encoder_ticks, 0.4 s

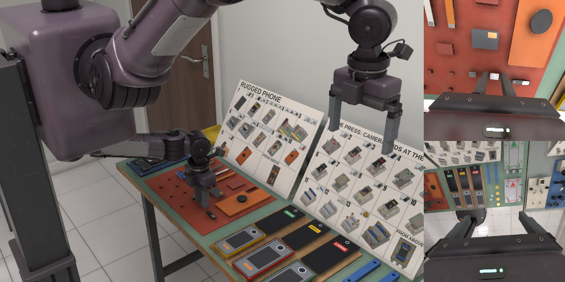R joints -11 133 3 102 -68 38 116, 426 -447 453, 0 0 -100, 0 -100 0, 110. L joints -5 2 -25 89 8 -83 18, 387 80 24, 0 0 -100, 1 -100 0, 30. Torso joints 855. Base. Camera -194 -896 838, 48 74 -47, 82 -57 -6
1924,3557,2085,3214,1269,2482,3363,110,1986,2067,1759,3061,2140,1102,2255,30,855,0,0,2048

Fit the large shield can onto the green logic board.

1924,3557,2085,3214,1269,2482,3363,110,1982,2062,1768,3061,2136,1104,2250,10,855,0,0,2048
